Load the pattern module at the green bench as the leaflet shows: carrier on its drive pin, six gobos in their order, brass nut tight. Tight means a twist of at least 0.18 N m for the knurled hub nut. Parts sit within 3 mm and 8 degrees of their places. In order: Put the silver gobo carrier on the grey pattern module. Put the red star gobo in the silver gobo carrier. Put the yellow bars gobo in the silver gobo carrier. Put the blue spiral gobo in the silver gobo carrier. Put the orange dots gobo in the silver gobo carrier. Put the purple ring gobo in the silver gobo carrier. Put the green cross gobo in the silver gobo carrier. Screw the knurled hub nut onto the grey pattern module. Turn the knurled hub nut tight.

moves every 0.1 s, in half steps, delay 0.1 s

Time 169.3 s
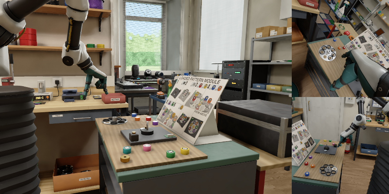C508 R437532505500600500568500573072t515488623i515605624m506544575r490540566l479539560e440428429

B498507514
hold
hold
hold
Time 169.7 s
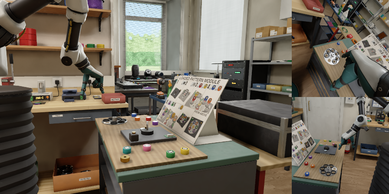C508 R433532510500600500566500575072t515488623i515605624m506544575r490540566l479539560e438428436

hold
hold
hold
R501496502
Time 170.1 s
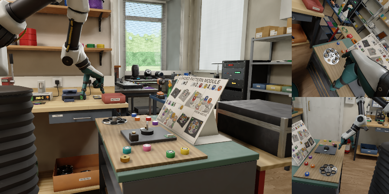C508 R433532509500600500566500575072t515488623i515605624m506544575r490540566l479539560e438427437

R509494501502502499500
R517490501503504497500
R526484502506504494500
R536478500508506491500
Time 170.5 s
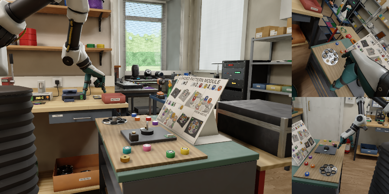C508 R436531510501600501567498574072t515488623i515605624m506544575r490540566l479539560e438428435

R546474499509508490500
R554470496509508490500
R561468494511510490500
R568466489511512488500
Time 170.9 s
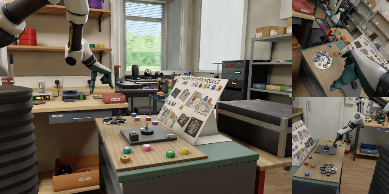C508 R446526509507599508570489571072t515488623i515605624m506544575r490540566l479539560e439432425

R573468484511514488500
R573470477511516488500
R573472471511516490500
R571478467509516490500
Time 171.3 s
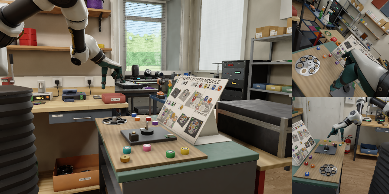C508 R461520506516598514575479562072t515488623i515605624m506544575r490540566l479539560e439442412

R568484464508518493500
R564490463506518494500
R559498461507518496500
R553506463506516498500
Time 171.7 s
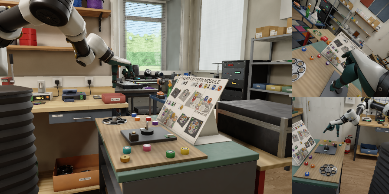C508 R475518498522596517581472552072t515488623i515606624m506544575r490540566l479539560e436458399

R545512466507514502500
R540518467505512502500
R529524473504512505500
R525528479502510506500e478586497
